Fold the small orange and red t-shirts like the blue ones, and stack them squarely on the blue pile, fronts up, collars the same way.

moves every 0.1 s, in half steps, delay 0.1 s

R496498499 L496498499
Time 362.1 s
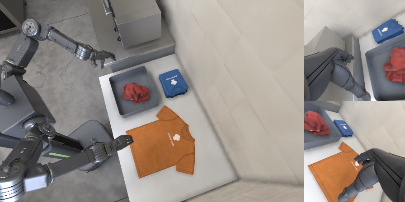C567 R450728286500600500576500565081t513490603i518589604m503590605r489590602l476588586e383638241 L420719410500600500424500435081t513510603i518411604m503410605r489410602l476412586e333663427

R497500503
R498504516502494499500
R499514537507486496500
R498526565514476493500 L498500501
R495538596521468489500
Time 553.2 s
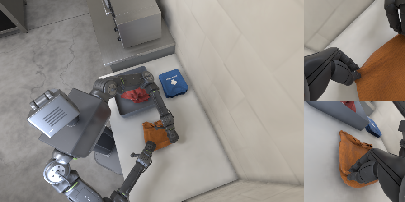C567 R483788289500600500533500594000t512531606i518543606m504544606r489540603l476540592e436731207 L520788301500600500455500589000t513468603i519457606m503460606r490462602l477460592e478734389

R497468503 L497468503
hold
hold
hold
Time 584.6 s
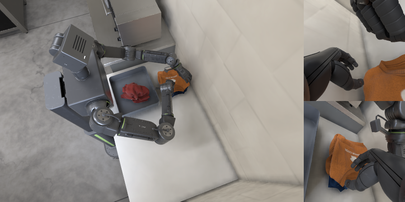C567 R516769390500600500528500596031t513517604i518562605m503561605r489562602l476563591e505710295 L549769407533594505440517578032t512483604i518439606m503438605r489438602l477437592e449727436

hold
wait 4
R496500501
hold
hold
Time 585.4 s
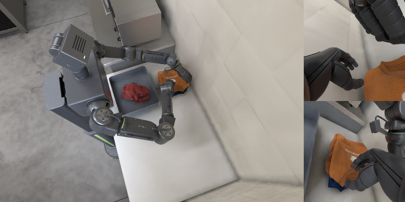C567 R516769390500600500528500596031t513517604i518562605m503561605r489562602l476563591e505709295 L549769406534594505440517578032t512483604i518439606m503438605r489438602l477437592e449727435

hold
R498498500
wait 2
R498506500 L498504500
R498514501 L499512498501500502500
R497528503 L499522496503500505500
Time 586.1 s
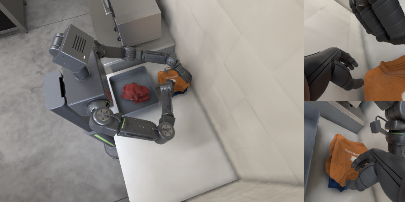C567 R516770391500600500528500596031t513517604i518562605m503561605r489562602l476563591e505710295 L549770406534594505440517578032t512483604i518439606m503438605r489438602l477437592e449727435

R497536503 L501530494502502507500
R495544503 L501536494502502509500
R495546505 L502538492502502509500
R495548505 L501540494502502509500
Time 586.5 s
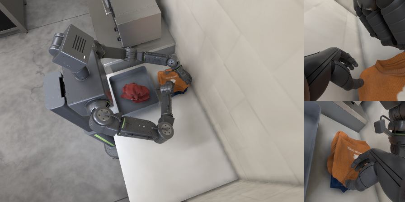C567 R515775391500600500528500596031t513517604i518562605m503561605r489562602l476563591e503712296 L549775406530595506440514579032t512483604i518439606m503438605r489438602l477437592e451727433

R495548505 L502540492504502509500
R497546505 L501540494
R497546505 L502538492502502507500
R497538503 L501532494502502507500
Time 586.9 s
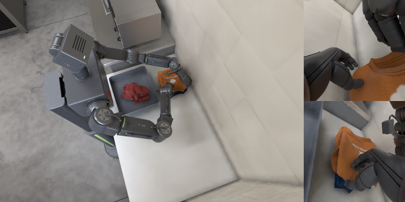C567 R515783392499600500528500596031t513517604i518562605m503561605r489562602l476563591e502716298 L550781405526596507440510580032t512483604i518439606m503438605r489438602l477437592e454726429

R497530503 L499524496
R496518501 L499514498
R496512499 L497508497501500502500
R497510497498500500500 L498502500
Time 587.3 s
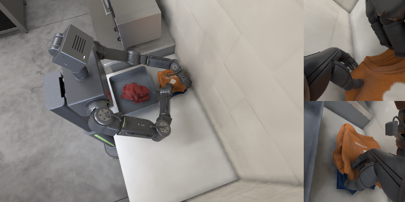C567 R515787393500600501528499596031t513517604i518561605m503561605r489562602l476563591e500718300 L550785404523597508441508580032t512483604i518439606m503438605r489438602l477437592e457725425

Rm500501500
hold
hold
Lt501500500i500499499
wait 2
Li499500500
Ri501501501
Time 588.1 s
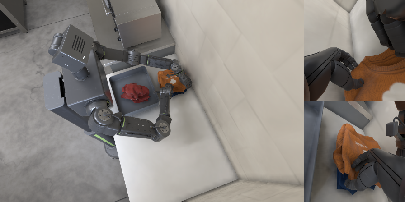C567 R515787393500600502528498596031t513517604i517561605m503561605r489562602l476563591e500718300 L550785404523597508441507580032t513483604i517438605m503438605r489438602l477437592e457724424

Rt500501500r500499500l501499500 Li500499500r500501500
Rt500505500i500496500m500496500r500494500l501494500 Lt500495500i500503500m500505500r500505500l500504500
Ri500496500l500494500
Rt500505500i500496500m500495500r500494500l500495500 Lm500505500r500505500l500504500
R497510497t500504500i500501500m500495500r500494500l500495500 Lt500496500i500503500m500505500r500505500l500505500
Rt500504500m500495500r500494500l500495500 Lt500496500i500503500m500505500r500505500l500505500
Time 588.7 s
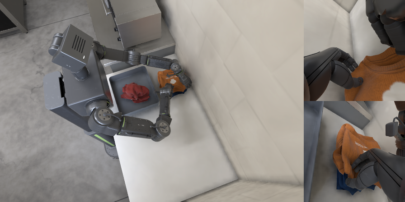C567 R515787393500600502528498596024t513522604i517560605m503557605r489556602l477557592e500718300 L550785404523597508441507580024t513479604i517441605m503443605r489443602l477441592e457724424

Rt500504500m500495500r500494500l500495500 Lt500496500i500503501m500505500r500505500l500505500
Rt500504500i500502501m500495500r500494500l500495500 Lt500496500i500503501m500505500r500506500l500506500
Rt500504500m500495500r500494500l500495500 Lt500496500i501504500m500505500r500506500l500506500
Rt500504500m500495500r500494500l500495500 Lt500496500i501506500m500505500r500506500l500506500
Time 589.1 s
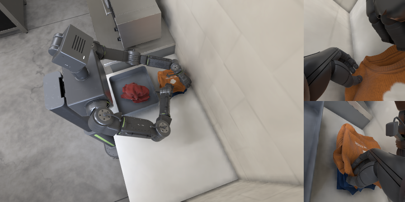C567 R515787393500600502528499596017t513527605i517561605m503551605r489549603l477551592e500718300 L550785404523597508441507580015t513474604i517444606m503449605r489449602l477447592e457724424

Rt500505500m500495500r500494500l500495500 Lt500496500i500506500m500505500r500506500l500506500
Rt500505500m500495500r500494499l500495500 Lt500496500i500505500m500505500r500506500l500506500
Rt500505500m500495500r500495499l500495500 Lt500496500i500506500m500505500r500506500l500506500
Rt500505500m500494500l501495500 Lt500495500i500506500m500505500r500505499l500505500
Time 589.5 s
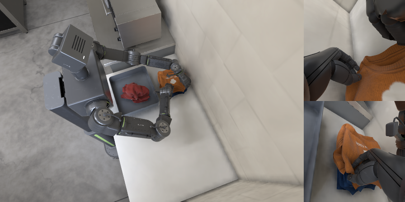C567 R515787393500600502528498596008t513532605i517561605m503545606r489540602l476544592e500718300 L550785404523597508441507580003t513469605i518452606m503456605r489458603l477456592e457724424

Rt500505500m500494500 Lt500495500i500506500m500505500
Rt500506499 Lt500495500i500507499m500504500
Ri501500500m501497498r500507500l500503500 Lt500494499i500506498
Rt502525489i500489498m501491495r500506500l500506500 Lt500493499m500502499
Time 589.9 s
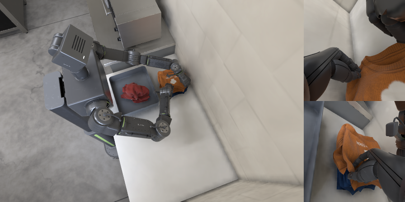C567 R515787393500600502528498596004t513534606i517560605m503542607r489538602l477540592e500718300 L550785404523597508441507580000t513466605i518457606m503460606r489462602l476460592e457724424

Rt505540474i500480494m502486491 Lt501486494i499507497m500505497
Rt508544463i500474490m503483489 Lt504468482i497517492m501510494
Rt506537467i500477491m503486491 Lt508457466i496526485m502514491
Rt504534470 Lt509459465i495528483m502514491
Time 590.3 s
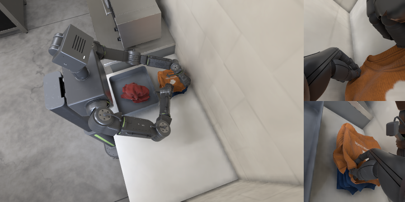C567 R515787393500600501528499596000t516547601i521558604m504535603r489544602l477545592e500718300 L550785404523597508441507580000t512461604i519458606m503462605r489462602l477460592e457724424

Rt504513489i492486495m500498500 Lt509461467i496526483m502514490
Rt500498506i497496499r500499500l500499500 Lt509463468
Lt509464469
Rt503502500i498494497 Li496524484m502513491
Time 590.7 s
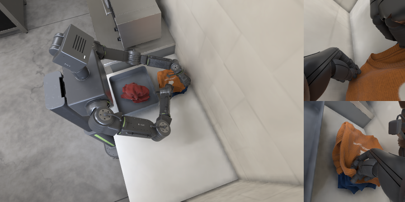C567 R515788393500600500528500596000t513572585i518542600m505526598r489543602l477545592e500719300 L550785404523597508441507580000t511453600i518462604m503463605r489462602l477460592e457724425

Rt504504497i498493497m500499499l500499500 Lt509468471
Rt505504496i499492496r500499500l500499500 Lt509468472
Rt507505496r500498500l500498500 Lt509469473
Li497522485
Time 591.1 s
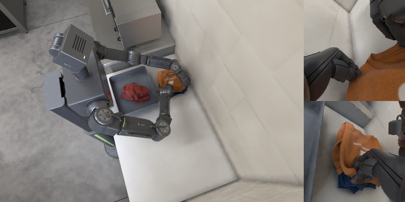C567 R515788393500600500528500596000t512573585i517542599m505526598r489543602l477544592e500719300 L550786404523597508441507580000t511451599i518463603m503463604r489462602l477460592e457724425

Ri499492497 Lm502511493
Lt508474476i497521486m501508495
Ri498493497
hold
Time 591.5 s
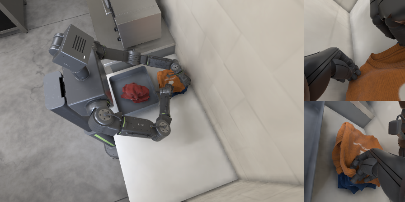C567 R515788393500600500528500596000t515573585i520540599m505526597r489541602l477543592e500719300 L550786404523597508441507580000t511447597i517464603m504467602r489462602l477460592e457724425

hold
Rt504505495i498493497 Li497521486
R498492500 L496492499t508475477
R498476501500502498500i498492497 L496478501500500498500
R497462503501504496500 L495466503
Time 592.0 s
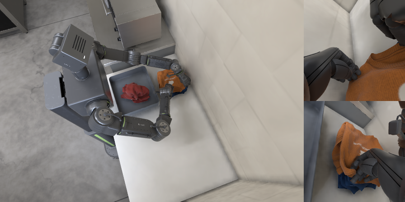C567 R515788393500600500528500596000t514573585i519541600m505526597r489541602l477543592e500719300 L550785404523597508441507580000t511447597i517464603m504467602r489462602l477460592e457724425

R497452503501504494500 L493458504501500496500
R495450505501504494500i499490495 L493456502
R495450503501504494500 L493454504501500496500
R495450503501504496500 L493454502501500496500t503494498i499507496m500497500r500496500l500497500
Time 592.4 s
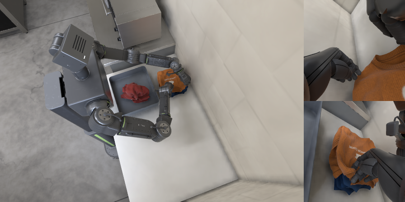C567 R515782393502600501529499596000t512573585i518542600m505526597r489541602l477543592e501717299 L550780405524597509441508580000t511447597i517464603m504467602r489462602l477460592e455725428

R495450503501506496500i498494497e511482497 L493454504t502498501i500505497m499495501
R495458503i498496498 L493462502t502500502i501504496m499495501l500497500
R497470503 L496474501500500498500t500505504i500502498m499495502
Rt502493506i498502502m499507504r500501500l500501500 Lt499508504i499498499m499495502
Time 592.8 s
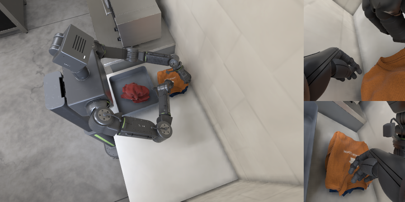C567 R514774394505600501532497595000t514573585i519540599m505526597r489541602l477543592e502715298 L549773405526596509441508580000t512448599i520464602m503464602r489458602l477457592e453725432

R498494500t501487508i499503501m499508504 Lt499515505i499495501m499494502
Rt501484510i499504502m499508504 Lm499495503
Rt501487508i500502501 Lt498512504i500498501
Rt500482512i501507503m499505502 Lt498508503i501500500m499496502
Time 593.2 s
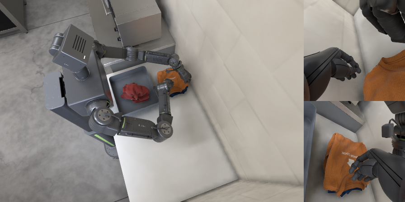C567 R514773394504600501532497595000t513569587i518542600m504532601r489542602l477544592e502714298 L549772405526596509441508580000t512451600i519460602m503463602r489458602l477456592e453725433

R498500500502498499500t499480513i502508503m499507503r500502501l500502500 L496500501502500500500t498511504i501499501m499493503r500498501l500498500
R500502502504496499500t497467516i502514504m499513503r500511502l498508501 L497502503503502503500t497521506i502490502m499485503r500490502l499491501
R501506504506492499500t496454514i502520503m498527504r499519501l499519501 L497506505504504507500t497533506i502478502m498475503r500481501l499481501
R502510507508488502500t496453511i502520502m499529504r500521500l500521500 L496510507508504510500t497536505i503475501m499474502r500478500l500480500
